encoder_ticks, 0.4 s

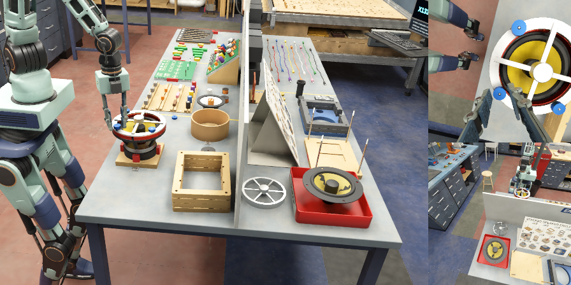R joints 40 8 31 137 -8 36 -125, 340 -57 171, 0 -1 -100, 85 53 0, 34. Torso joints 436. Base. Camera 757 -1196 831, -6 85 -53, 99 10 4
2499,2143,2400,3603,1960,2458,627,34,436,0,0,2048

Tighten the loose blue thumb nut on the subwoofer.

2566,2148,2464,3603,1947,2460,251,34,436,0,0,2048
